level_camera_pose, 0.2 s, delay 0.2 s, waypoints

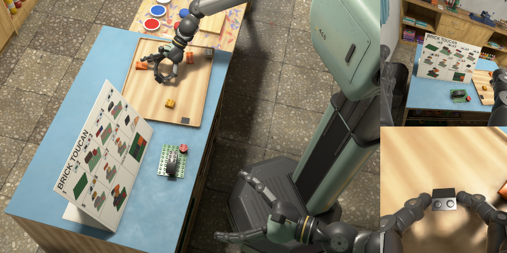R -96 1359 1102, -48 74 -47, -69 0 72, 32, tips 0 -25 145, 23 102 129, 0 24 146, -23 103 129. L 117 900 355, -88 25 41, 35 -26 90, 126, tips 0 76 145, 23 -74 147, 0 -74 147, -23 -74 147. Base. Camera 2166, 2 85 53, 100 -2 0
R476840526452574453431500572032t500500500i500500500m500500500r500500500 L529725339412525541535474590126t500500500i500500500m500500500r500500500 B500500500

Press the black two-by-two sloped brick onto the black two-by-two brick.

R476840525451574454431500573011t500517494i500495504m500475491r500494505 L529725339412524541535474590126
